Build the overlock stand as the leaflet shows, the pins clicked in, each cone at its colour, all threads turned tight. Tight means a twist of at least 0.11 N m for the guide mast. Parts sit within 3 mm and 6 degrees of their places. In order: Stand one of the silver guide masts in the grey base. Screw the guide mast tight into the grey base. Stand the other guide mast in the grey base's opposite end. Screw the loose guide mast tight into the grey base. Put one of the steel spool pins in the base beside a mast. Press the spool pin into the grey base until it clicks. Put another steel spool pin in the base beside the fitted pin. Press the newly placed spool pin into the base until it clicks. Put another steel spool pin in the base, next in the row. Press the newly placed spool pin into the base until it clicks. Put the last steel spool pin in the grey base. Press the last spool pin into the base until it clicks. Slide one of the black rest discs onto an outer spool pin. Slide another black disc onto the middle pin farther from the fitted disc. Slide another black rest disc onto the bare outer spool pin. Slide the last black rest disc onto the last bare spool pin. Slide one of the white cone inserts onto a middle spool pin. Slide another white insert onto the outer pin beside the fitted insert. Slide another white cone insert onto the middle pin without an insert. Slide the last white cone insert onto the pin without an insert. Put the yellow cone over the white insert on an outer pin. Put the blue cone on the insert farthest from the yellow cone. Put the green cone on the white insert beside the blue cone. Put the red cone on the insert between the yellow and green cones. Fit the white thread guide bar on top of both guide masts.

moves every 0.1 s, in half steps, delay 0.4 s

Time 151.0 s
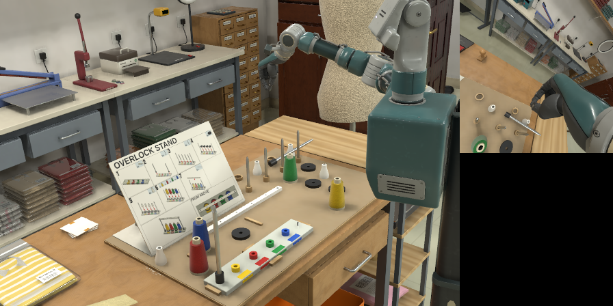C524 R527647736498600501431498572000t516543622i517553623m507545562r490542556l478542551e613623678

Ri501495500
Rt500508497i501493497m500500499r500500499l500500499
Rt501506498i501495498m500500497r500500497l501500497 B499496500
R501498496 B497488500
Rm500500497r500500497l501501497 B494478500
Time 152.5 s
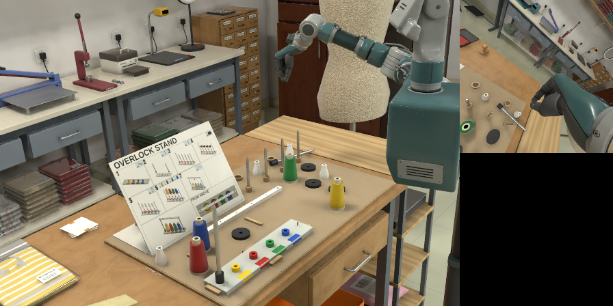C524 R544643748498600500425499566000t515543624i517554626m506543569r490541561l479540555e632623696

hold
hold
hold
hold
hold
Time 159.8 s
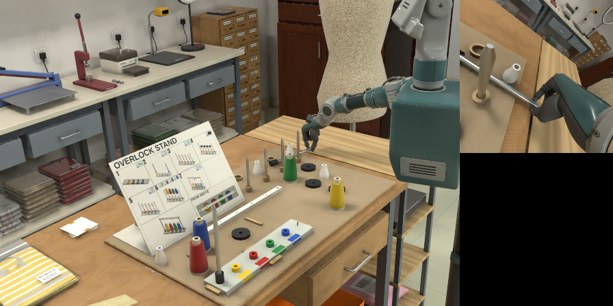C524 R569724773499600501441499581001t515534624i516556626m506544566r490540558l479540553e635647695

R484438482e504476507
R480442481r500502500e501478504
R478444478e499484504
R473444475e497484503
R471446475
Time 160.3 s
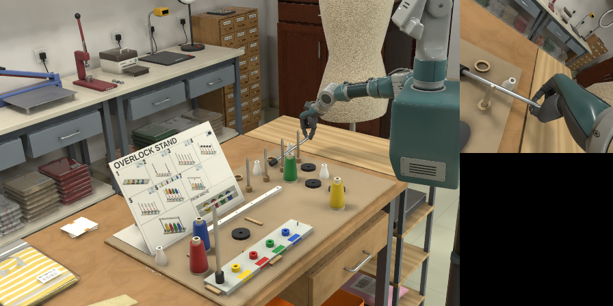C524 R566710771499600501441499581001t515534624i516556626m506545563r490542556l478542551e640640696

R469450474
R468454472
R464456469
R463458467498500500500
R461460466
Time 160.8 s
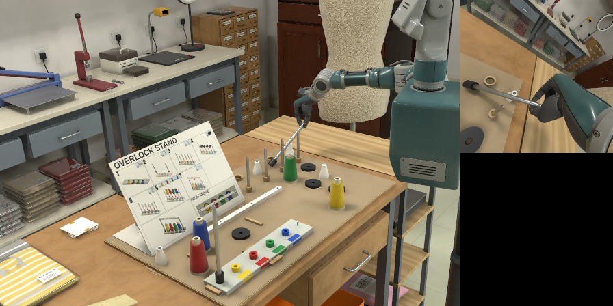C524 R560695766499600501441498581001t515534624i516556626m506545563r490543556l478542551e641635697

R459464466
R457468465
R455470463
R455474463
R453480462
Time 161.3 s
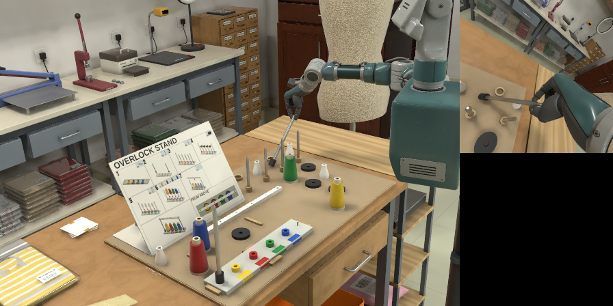C524 R550684759499600500441499581001t515534624i516556626m506545563r490543556l478542551e637633697

R451482462
R454482460
R455482463
R462484468
R469486474
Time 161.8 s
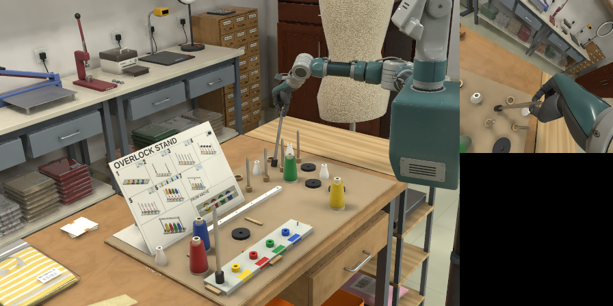C524 R538678750499600500442499581001t515534624i516556626m506545563r490543556l478542551e630633698

R478488480
R485490484
hold
R497496493
hold
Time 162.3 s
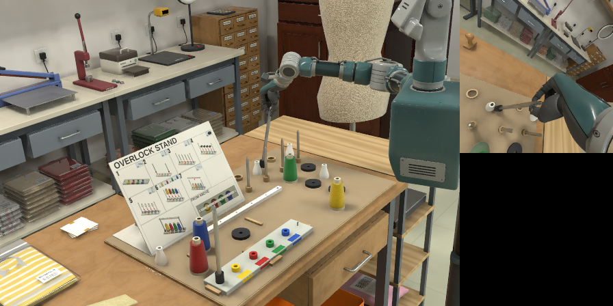C524 R527674742499600500442499581001t515534624i516556626m506545563r490543556l478542551e621633697

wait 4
R502498499
hold
hold
hold
R503488497t500514496i502486495e498488501
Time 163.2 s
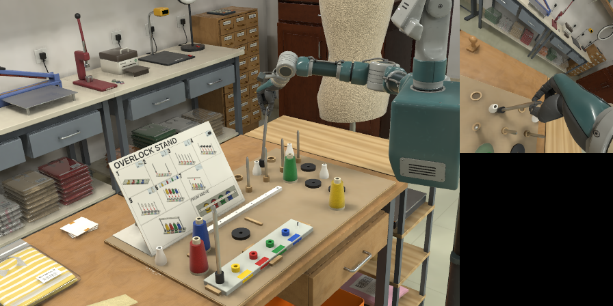C524 R524673740499600500442499581001t515534624i516556626m506545563r490543556l478542551e620633697

R505476497t500515495i503485494e500484502
R506464499e498488501
R507458497i503484494
R505450495
R503446488t504515495
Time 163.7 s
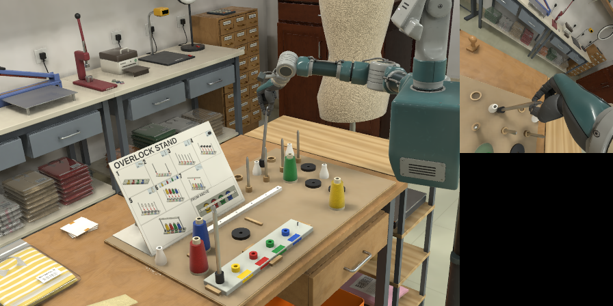C524 R525672741499600500442499581001t515534624i516555626m506545563r490543556l478542551e620632697

R501440486
R502438484
R502438482
R503442480500500498500
R503444478
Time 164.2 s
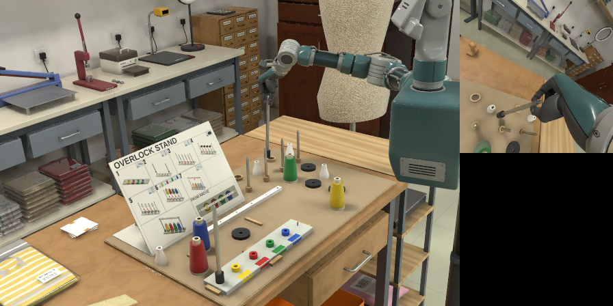C524 R526661740499600500442499581000t512534623i517555626m506545563r490543556l478542551e620628697

R503446478
R504458482t505515495i501485494
R503470486
R502484492
hold
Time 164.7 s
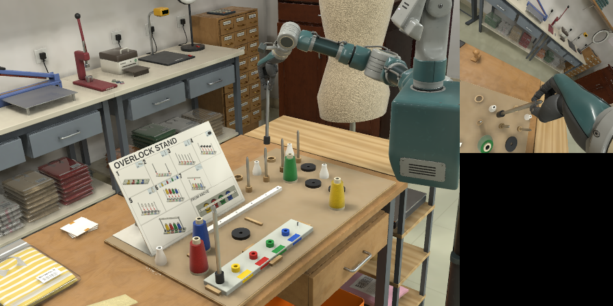C524 R526646736499600500442499581001t513534624i517555626m506545563r490543556l478542551e618623697

R501496496e500492500
hold
hold
hold
hold
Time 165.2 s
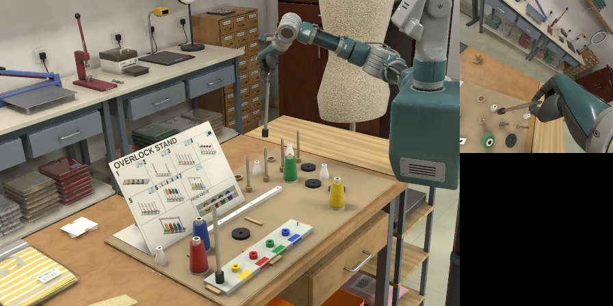C524 R527639734500600500442500581001t515534624i516555626m506545563r490543556l478542551e617621697

B501504500
B504516500
B508532500
R495496488502500500500 B512545500
B513550500
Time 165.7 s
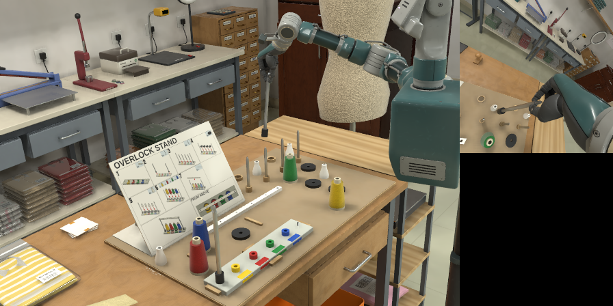C524 R527639734500600500442500581001t515534624i516555626m506545563r490543556l478542551e618620697

B513547500
B510536500
Rt502516495 B505520500
hold
hold
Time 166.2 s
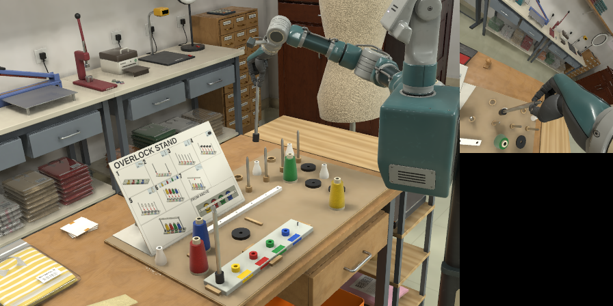C524 R514639720499600501442499581001t516534624i516555626m506545563r490543556l478542551e606620684

hold
hold
hold
hold
hold
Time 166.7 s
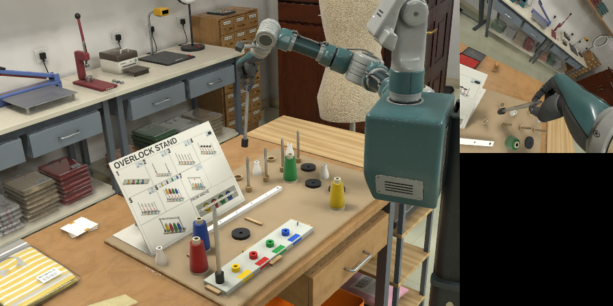C524 R508639713499600501442499581001t516534624i516555626m506545563r490543556l478542551e600620676

hold
hold
hold
R503486488500496500500
R507478477500492500500
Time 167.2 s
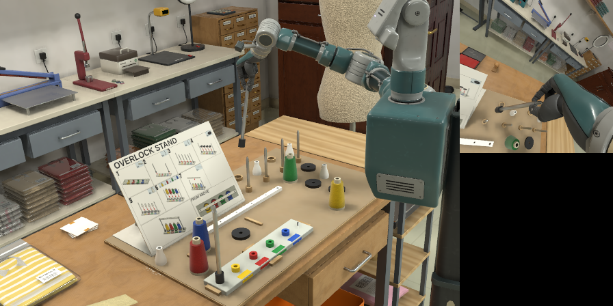C524 R508639713499600501442499581001t516534624i516555626m506545563r490543556l478542551e599620677

R517482453502482499500
R525496430503472497500
R527506420503466497500
R527512420502462499500
R526516424502460499500
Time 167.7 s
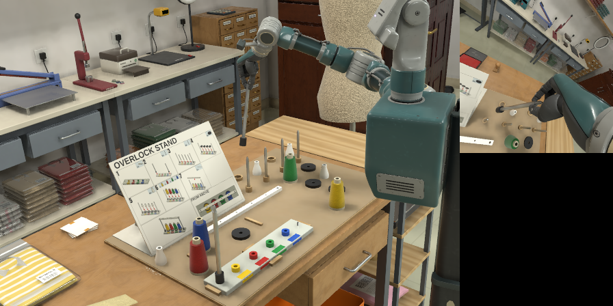C524 R509637712499600501440499580001t516534624i516555626m506545563r490543556l478542551e600620677

R525518428503462497500
R523516429503462497500
R522516433502462499500
R522518435502460499500
R523518438502460499500
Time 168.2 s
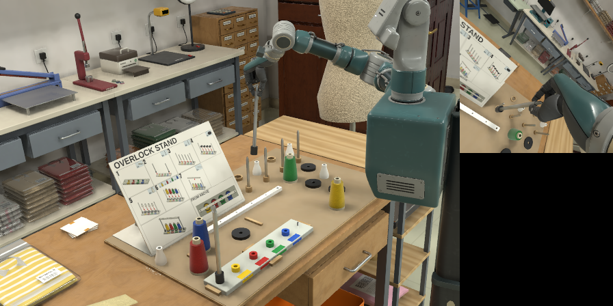C524 R515639695501600504420498560001t516534624i516555626m506545563r490543556l478542551e612622678

R523518438502462499500
R521518439502462499500
R521518439502462500500
R523518440504462501500
R523518440504462501500t501516495i503485494
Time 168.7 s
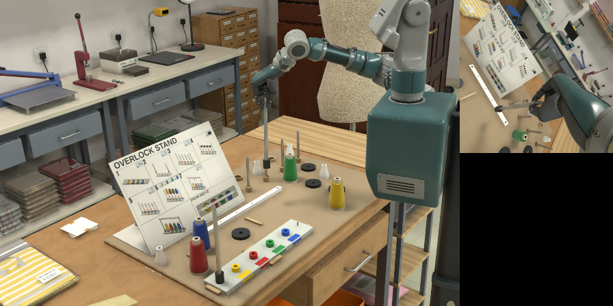C524 R521645676501600509403499525001t516534624i516555626m506545563r490543556l478542551e621624677

R523518440504462499500
R521520439504462501500e521494497
R521522437502462500500
R523522436502462500500
R526524434504462501500
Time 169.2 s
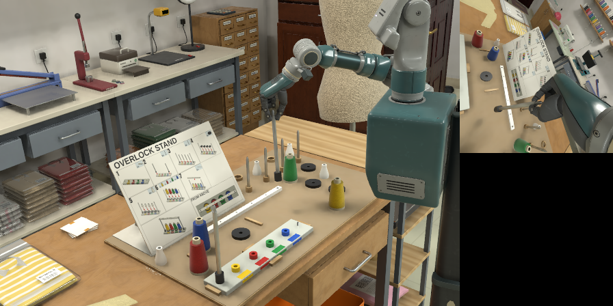C524 R527650661497599512401499490001t515534624i516555626m506545563r490543556l478542551e628625676

R526524432503462503500
R527526430503462503500
R526530424502462500500
R526534424502464500500
R524532434502470500500
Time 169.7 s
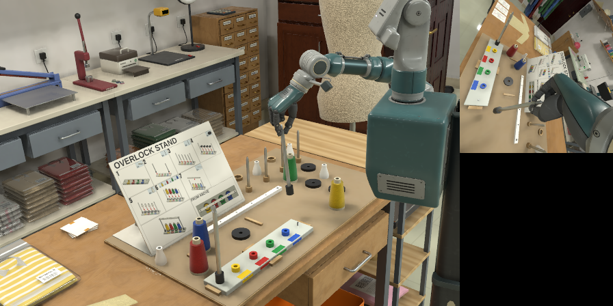C524 R532656645492599514410499456001t515534624i517555626m506545563r490543556l478542551e632625675

R518526451501480502500
R511516472500490502500
R505506489500496500500
hold
hold
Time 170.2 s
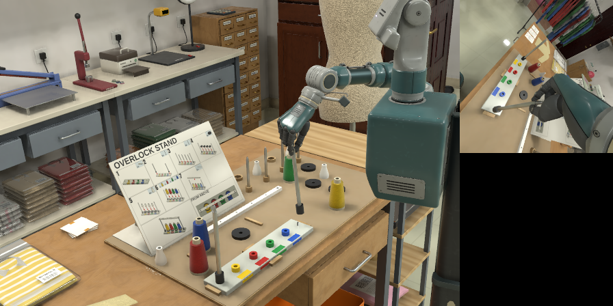C524 R538664628487598514428500431001t515534624i517555626m506545563r490543556l478542551e632627675

hold
Rt503516494
R500498498500500502500
R500500502499500504500
R501502504501500506500
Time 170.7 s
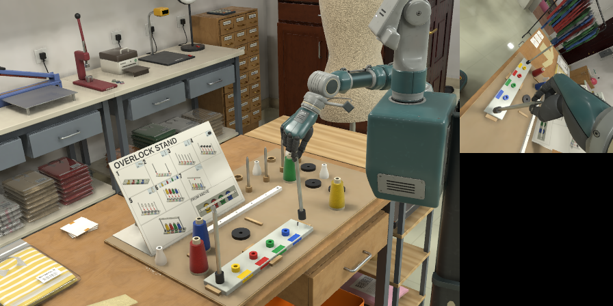C524 R540667623485598513433500426001t515534624i517555626m506545563r490543556l478542551e632627675

R501502504500500508500
R502506500
R502512499499500504500
R501512496
hold
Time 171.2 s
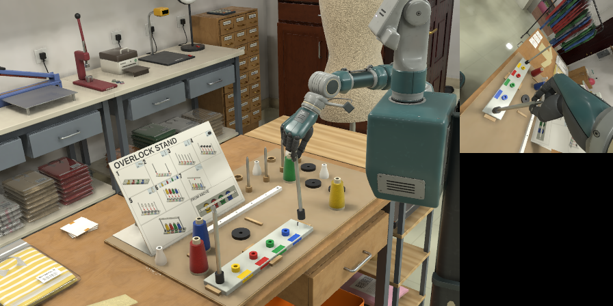C524 R540667624482598513433498426000t515535624i517556626m506545563r490543556l478542551e634627675

hold
hold
R499500498
hold
R496502499
